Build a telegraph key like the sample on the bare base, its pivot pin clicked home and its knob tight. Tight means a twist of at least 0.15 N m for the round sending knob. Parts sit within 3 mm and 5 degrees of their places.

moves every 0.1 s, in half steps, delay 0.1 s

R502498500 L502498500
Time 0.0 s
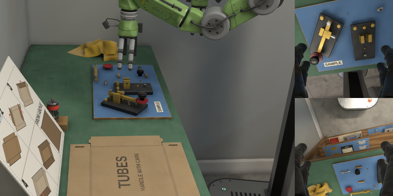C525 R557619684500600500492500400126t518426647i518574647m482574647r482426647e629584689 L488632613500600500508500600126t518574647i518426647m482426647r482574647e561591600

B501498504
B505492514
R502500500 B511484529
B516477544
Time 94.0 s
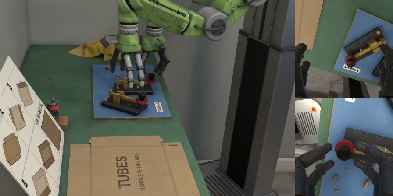C525 R511650634501600500407500463043t518470646i518529647m482529647r482471647e556608693 L488632574500600500456500590126t518574647i518426647m482426647r482574647e557592600

R502456501502442501500e497462496 Le498500499
R502460501502430501500e498452499 Le497500498
R502460501500426500500e500452500 Le499500497
R502462501500426500500e500454500 Le497498498
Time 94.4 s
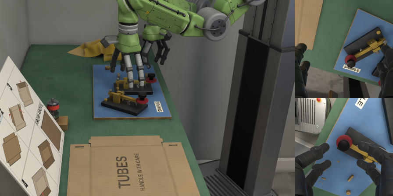C525 R511640634500600500426500433050t518467646i518533647m482533647r482467647e556601692 L488632574500600500456500590126t518574647i518426647m482426647r482574647e557592600

R502462501500428500500e498456499 Le497498498
R502466501500434500500e498464499
R502470501500444500500e497470498 Le500496500
R502478501500460500500
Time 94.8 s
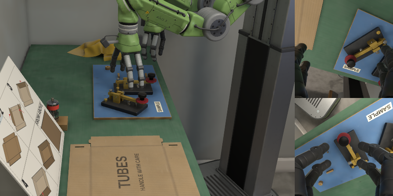C525 R511632634500600500469500405050t518467646i518533647m482533647r482467647e556592693 L488632574500600500456500590126t518574647i518426647m482426647r482574647e557592600

R502486501500474500500
R501492503500488500500
hold
hold
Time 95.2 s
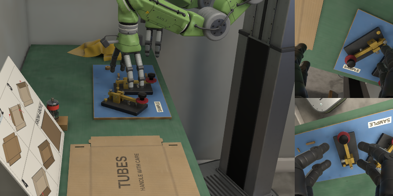C525 R511629634500600500490500401050t518467646i518533647m482533647r482467647e556589693 L488632574500600500456500590126t518574647i518426647m482426647r482574647e557591600

hold
hold
hold
hold
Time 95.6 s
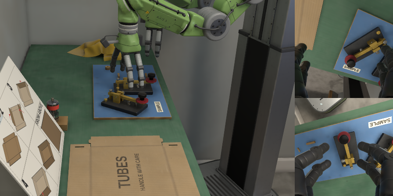C525 R511629634500600500489500401050t518467646i518533647m482533647r482467647e556589693 L488632574500600500456500590126t518574647i518426647m482426647r482574647e557591600

hold
hold
hold
hold
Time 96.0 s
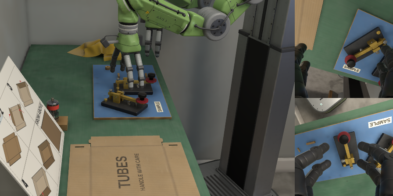C525 R511629634500600500489500401050t518467646i518533647m482533647r482467647e556589693 L488632574500600500456500590126t518574647i518426647m482426647r482574647e557592600

done
